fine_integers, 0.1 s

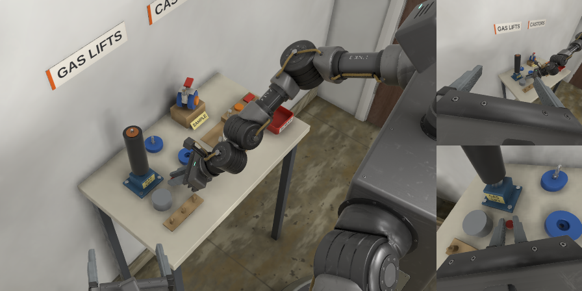R 620 42 25, 70 30 -64, 39 -92 0, 17. L 426 401 368, 75 -64 -20, -67 -70 -26, 110. Camera 64 642 1179, 35 -52 -78, -84 -55 -1
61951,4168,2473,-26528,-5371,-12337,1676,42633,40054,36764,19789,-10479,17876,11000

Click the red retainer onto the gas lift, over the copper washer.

61878,4131,5457,-26531,-5367,-12332,33,42624,40054,36768,19790,-10482,17878,11000
